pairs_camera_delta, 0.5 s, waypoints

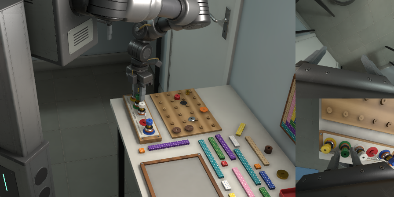R -37 -12 1661, -3 82 57, 65 45 -61, 33. L -231 -302 1904, -4 82 57, -88 -30 37, 110. Camera 1010, 3 -82 -57

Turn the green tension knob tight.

R: position x=+0 y=+0 z=-1 rotation rx=+2.3 ry=-54.0 rz=-37.3 | L: position x=+0 y=+0 z=+0
